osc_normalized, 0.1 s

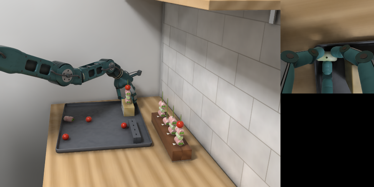R 652 398 27, 39 -6 -92, -59 -78 -20, 17, tips 0 -15 151, 14 8 151, -16 9 152. Base. Camera 355 -980 587, 22 91 -35, 97 -24 1

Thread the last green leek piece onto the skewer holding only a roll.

[0.000, 0.000, 0.000, 0.000, 0.000, 0.000, 0.97, 0.000, 0.000, 0.009, 0.003, 0.005, 0.008, -0.004, 0.005, 0.008, 0.000, 0.000, 0.000]
